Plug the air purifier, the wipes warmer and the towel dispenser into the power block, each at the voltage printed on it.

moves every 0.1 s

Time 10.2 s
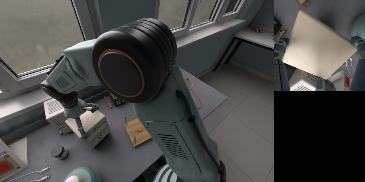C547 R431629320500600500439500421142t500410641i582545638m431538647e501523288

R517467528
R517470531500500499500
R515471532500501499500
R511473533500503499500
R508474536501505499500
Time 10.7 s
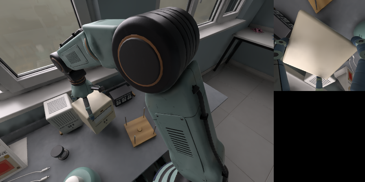C547 R439614337500600500438500422142t500411641i582545638m431539647e507521291

R505476538501506499500
R503479539501506500500
R503482540501506500500
R506484541500506499500
R510488541500505499500
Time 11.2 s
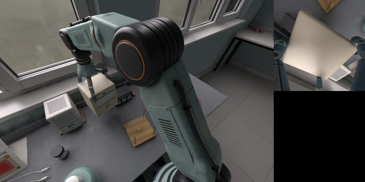C547 R441606357500600500430500429142t500411641i582545638m431539647e504527300

R514491539501504500500
R519493538501503500500t500533508i452475510m552470501
R523495536501503500500
R526497534501503499500
R529496532501503499500
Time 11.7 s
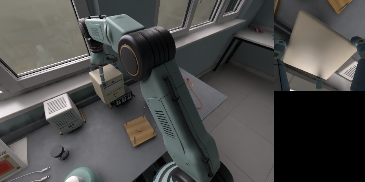C548 R452604380500600500425500434142t500410641i582545638m431538647e505534311

R531496529501504499500
R534495527500505499500
R534494526500506500500
R535493525501506500500
R535493524501506499500
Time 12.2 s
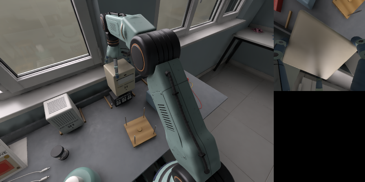C548 R470604396500600500419500442142t500410641i582546638m431538647e511537318

R535493524500506499500
R535494524500504499500
R536495524500503499500
R536498523
R535503522501500499500
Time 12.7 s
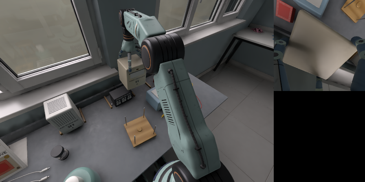C548 R489603410500600500415500448142t500410641i582546638m431538647e518543327

R531513521501497499500
R526522518500496499500
R517530514500497500500
R508535509500498500500
R503536505
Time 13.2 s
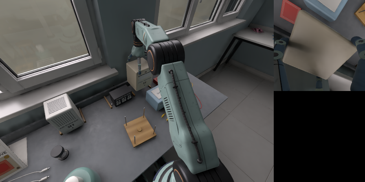C548 R501619419500600500418500443142t500410641i582545638m431538647e522551334

R500534503
R499526502
R499521500500499500500
R500514499
R500509499
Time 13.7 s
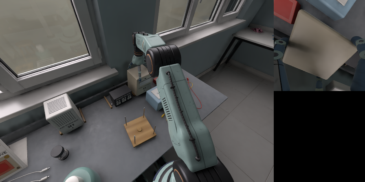C547 R501633421499600500418499442142t500410641i582545638m431538647e522556337

R497511501
R494511503
R492511505
R490512506
R491512504
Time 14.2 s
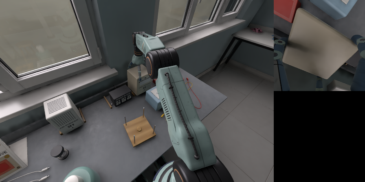C547 R500634423498600500418498442142t500409640i584543636m434538647e521560340

Rt500536509i450478512m549472500
R495506501
Ri453476511m552473500
R499502500t500526508i465482511m540480503
Rt500508504i489494506m513493504
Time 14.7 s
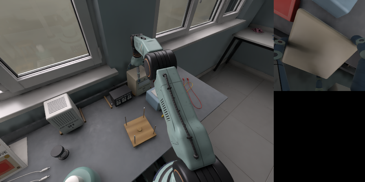C547 R499637423500600500418500443142t500409640i584543637m433537647e521561340

Rt500499500i501501500m499500500
Rt500497499i502502499m497501500
Rt500496498i503503499m496502499
Rt500488490i507508495m482511488
Rt500492493i508509493m484510488
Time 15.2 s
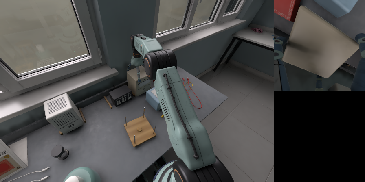C547 R499637424500600500418500442142t500402636i591548633m427541645e521561340

Rt500497497i506510493m488508490
Rt500502502i502504497
R502499497t500503503i499501500
R503497496i496497503
R502497497i494496505
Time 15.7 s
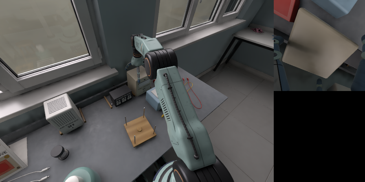C547 R499637423500600500418500442142t500400635i594554630m415549635e521560339

Ri492495505
Ri494496504
hold
R500498500
R500491500
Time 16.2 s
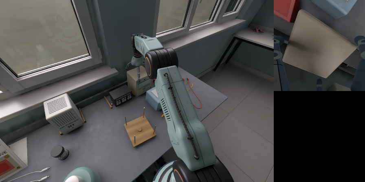C547 R499636422500600500418500442142t500401635i587549635m415549635e521559339

R500481500
R501471499
R505466497498500500500t500494495i506504496m493504496
R518471489494499500500t500490492i509506493m490506493
R532479480491499499500i508505494
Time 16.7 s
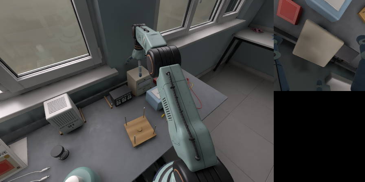C547 R503622420500600496419498442142t500396631i591552632m409552632e523556338

R541488473491499499500
R543497470492500500500
R542504468494501500500
R542508467496501499500
R540512467
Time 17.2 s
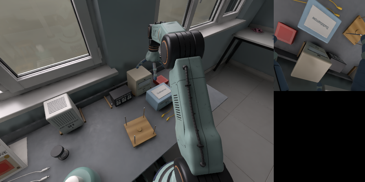C547 R526621404500599484418491443142t500391627i594554630m406554630e533540329

R538517468501500499500
R534524470505499500500
R529530473508498500500
R519533483509500500500
R510534493509501500500
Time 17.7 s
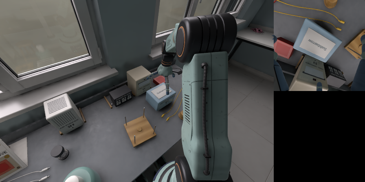C547 R543635390500600495419497442142t500391627i594554630m406554630e538528318

R504531498506501500500
R501523499
R500513500
hold
hold
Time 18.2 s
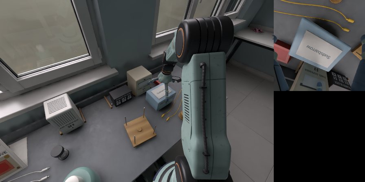C547 R544645390500600500418500442142t500391627i594554630m406554630e538530320

hold
hold
R500506501
R501513502
R502516502
R503516502
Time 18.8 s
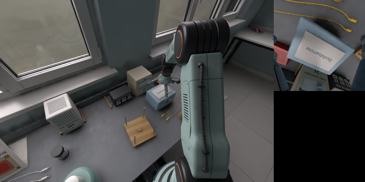C547 R544650390500600500418500442142t500391627i594554630m406554630e538532322

R502516502500501500500
R502515502
R501510501
hold
hold
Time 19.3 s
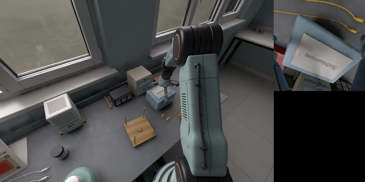C547 R545656391500600500418500443142t500391627i594554630m406554630e539536326

hold
Rt500505504i495497503m505497503
hold
Ri495497503m505497503
Rt500507505i495497503m505497503
Rt500506505i495497504m505497504
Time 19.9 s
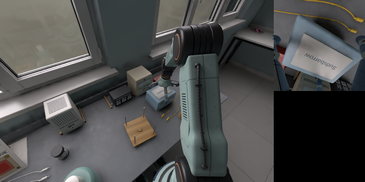C547 R545656391500600500418500443142t500395631i588551634m412551634e539535325

Rt500505504i495497504m505497504
Rt500504503
Rt500504503i496498503m503498503
Rt500504503i497498503m503498503
Rt500504503i497498503m503498503
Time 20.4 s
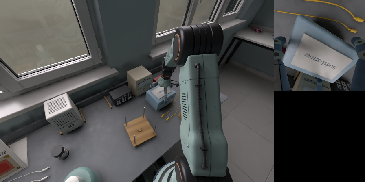C547 R545656391500600500418500443142t500404638i581547639m418547639e539535325

Rt500504503i497498503m504498503
Rt500504503i496498503m505498503
Rt500504503i495497503m501500500
Rt500504503i495497504
Rt500511504i483490507m518490508
Rt500526508i463479509m539478511
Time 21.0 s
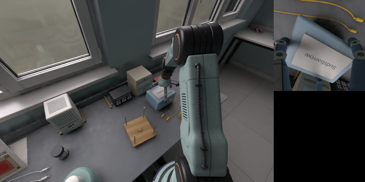C547 R545656391500600500418500443142t500409642i577544643m421545641e539535325

Rt500538508i447470505m555468507
Rt500537508i448472505
Rm554471506
hold
hold
hold
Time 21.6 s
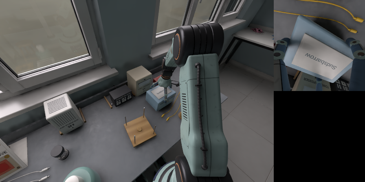C547 R545656391500600500418500443142t500412642i574541644m424543642e539535325

hold
R500497501
R500493501
R499487501
R498480501i449474505
R493473503
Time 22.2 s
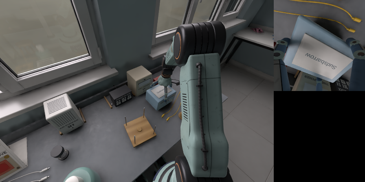C548 R545653391500600500418500443142t500412642i574541644m424543642e539534323

R487464506
R483460505
R480458502500499500500
R475460497
R471462493
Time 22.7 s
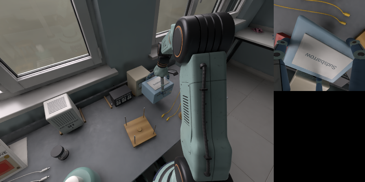C547 R535633392501600500418501442142t500412642i574541644m424543642e535527315

R472463488t500536507i449475505
R476462485
R478461484500500501500
R477462483500501501500
R474465482500503501500
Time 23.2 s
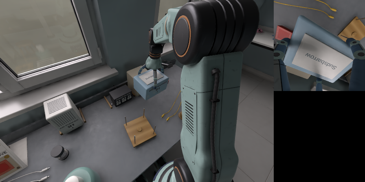C547 R521614384500600500418501443142t500412642i574542644m423543642e531519303

R470469481500506501500
R466476480499508500500
R463485484499508500500
R463490502
R465492519500499501500
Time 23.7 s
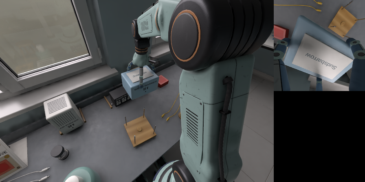C547 R502604377501600500412501453142t500413642i574542644m424543642e527517297

R465495527500494502500
R464497523500491501500
R463496506500492501500
R462497489500495501500
R466505486t499536508i449476505m555471506
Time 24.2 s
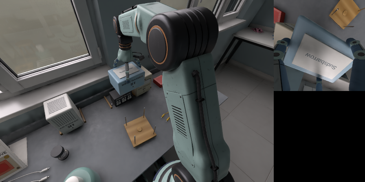C548 R482603383501600500418500443142t500412642i574542644m423543642e519524306

R471516494
R479526508500499501500
R483533517
R481533517
R475528512500501501500
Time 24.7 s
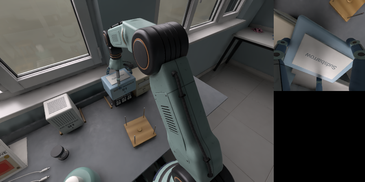C548 R469619387501600500419500442142t500412642i574542644m424543642e511533314

R467516502
R461505492
R459497482
R460495477
R462495475
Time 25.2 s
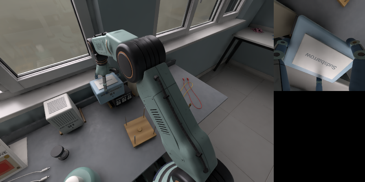C547 R451625383501600500418500443142t500412642i574542644m423543642e501540315

R463496475t499536507
R463497474t499536507m556471505
R465501475t499535507
R472515482t499535507
R480528490500499501500t499535507
